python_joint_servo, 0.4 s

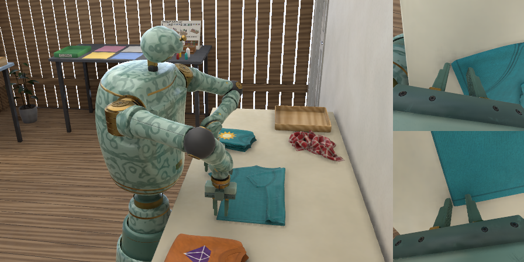R joints 98 20 -130 114 -124 63 -17, 357 -100 25, 1 -1 -100, 99 16 0, 28. L joints 67 53 -111 143 72 -96 45, 220 199 28, -1 1 -100, 99 15 -1, 35. Torso joints 342. Base. Camera 745 -1338 919, -33 86 -40, 94 35 -3
right.servo_j([1.718, 0.346, -2.276, 1.988, -2.169, 1.100, -0.296])
right.gripper.move(0.028)
left.servo_j([1.171, 0.932, -1.940, 2.490, 1.263, -1.676, 0.783])
left.gripper.move(0.035)
torso.move(0.342)
base.move(0.000, 0.000, 0.000)

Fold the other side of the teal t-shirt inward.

right.servo_j([1.694, 0.341, -2.284, 1.970, -2.187, 1.089, -0.289])
left.servo_j([1.143, 0.935, -1.941, 2.466, 1.222, -1.642, 0.765])
